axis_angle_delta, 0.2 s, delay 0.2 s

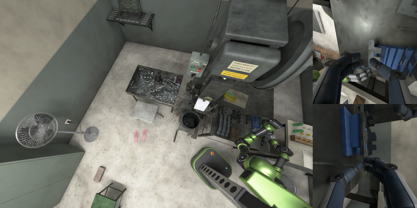R 702 35 748, 55 79 -28, 16 23 96, 0, tips 0 -10 146, 12 7 147, -12 7 147. L 634 146 831, -17 -37 -92, 79 51 -35, 20, tips 0 19 145, 12 -18 146, -12 -18 147. Base. Camera -281 757 2167, 15 31 -94, 76 -64 -9

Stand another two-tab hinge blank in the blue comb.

right position: -0.2 0.2 3.8; rotation: 0.76 -0.65 0.07 15.9; thumb: 0.0 3.0 -1.9; index: 0.0 -2.1 -1.2; middle: 0.0 -2.4 -1.2
left position: 0.5 1.4 3.3; rotation: -0.91 0.36 -0.20 16.6; gripper: 2.0; index: 0.0 0.0 0.0; middle: 0.0 0.0 0.0
base: 0.0 0.0 0.0
